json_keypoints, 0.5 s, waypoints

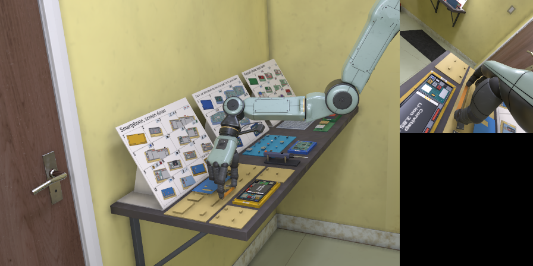R 547 301 42, -1 1 -100, -3 100 1, 47, tips 19 11 148, 19 102 150, 8 53 80, -13 49 72. Base. Camera -142 1501 649, 52 -80 -29, -85 -52 -9
{"arm": {"points": [547.8, 299.2, 162.0, 548.0, 266.9, 41.6, 546.1, 334.4, 42.4], "thumb": [19.1, 10.9, 148.4], "index": [19.3, 101.8, 150.1], "middle": [8.0, 53.3, 80.0], "ring": [-13.3, 49.5, 71.9]}, "base": [0.0, 0.0, 0.000]}

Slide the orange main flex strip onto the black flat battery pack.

{"arm": {"points": [489.7, 232.8, 164.2, 489.2, 208.1, 43.9, 487.6, 260.1, 44.5], "thumb": [19.3, 16.2, 148.2], "index": [19.5, 97.1, 150.1], "middle": [8.0, 53.3, 79.9], "ring": [-13.2, 49.5, 71.9]}, "base": [-0.2, 0.0, 0.000]}
